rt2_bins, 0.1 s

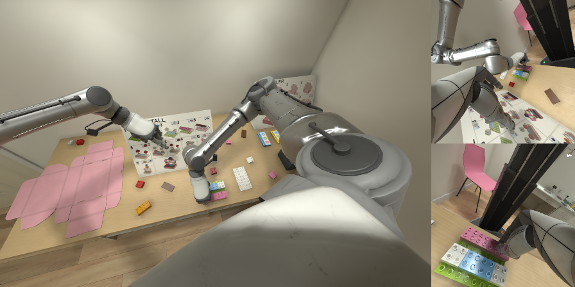R 320 -127 45, -4 -9 -100, -92 38 1, 0, tips 17 43 134, 18 56 136, 7 47 74, -11 45 66. L 564 -28 253, 13 -15 -98, 74 67 -1, 54, tips 11 -3 136, 16 -101 137, 7 -47 79, -11 -44 69. Base. Head -33 52. Camera 120 -41 734, 51 -33 -79, -54 -84 0

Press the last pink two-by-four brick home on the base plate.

0 128 128 128 128 128 128 255 128 128 128 128 128 128 128 128 128 128 128 128 128 128 128 128 128 128 79 128 130 128 128 125 127 128 128 128 128 128 128 128 128 128 128 128
